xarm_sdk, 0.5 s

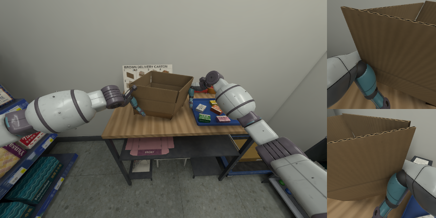R 864 -164 107, -22 47 -85, 90 44 1, 119, tips 21 -40 136, 30 145 144, 5 146 144. L 803 116 108, 21 -50 -84, -91 -41 2, 119, tips 21 45 129, 30 -157 133, 6 -158 133. Base. Camera 222 -4 537, 79 -4 -61, -6 -100 0
right.set_servo_cartesian([863.8, -164.4, 107.3, 179.1, -31.4, 116.4])
right.set_gripper_position(850)
right.move_thumb(21.0, -40.2, 136.0)
right.move_index(30.1, 145.0, 143.5)
right.move_middle(5.4, 145.9, 144.3)
left.set_servo_cartesian([802.8, 116.5, 107.8, 178.8, -33.1, -65.0])
left.set_gripper_position(850)
left.move_thumb(20.8, 45.3, 129.2)
left.move_index(30.1, -156.8, 132.9)
left.move_middle(5.5, -158.4, 132.6)
base.move(0.0, 0.0, 0.0)

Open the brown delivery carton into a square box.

right.set_servo_cartesian([860.5, -134.6, 91.3, 179.8, -25.0, 123.7])
right.move_thumb(20.9, -51.6, 120.7)
right.move_index(30.1, 159.5, 130.3)
right.move_middle(5.3, 160.1, 131.0)
left.set_servo_cartesian([801.9, 86.3, 93.2, 180.3, -25.5, -57.0])
left.move_thumb(21.9, 52.0, 120.1)
left.move_index(30.0, -159.5, 130.3)
left.move_middle(5.5, -159.9, 130.9)
base.move(-0.1, -0.3, -0.1)
